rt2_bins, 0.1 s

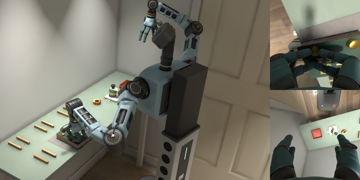R 406 -269 415, 0 0 -100, 0 100 0, 112, tips 19 -66 131, 19 66 131, -19 66 131, -19 -66 131. L 249 426 31, 1 -9 -100, 100 -3 1, 13, tips 19 14 106, 19 -15 108, -19 -5 109, -19 4 107. Base. Camera -856 1266 1104, 58 -66 -48, -72 -69 8

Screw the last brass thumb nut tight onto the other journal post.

0 128 128 128 128 128 128 0 128 128 128 128 128 128 128 128 128 128 128 128 128 128 128 128 128 128 255 128 133 131 128 119 135 128 120 135 128 134 134 128 128 128
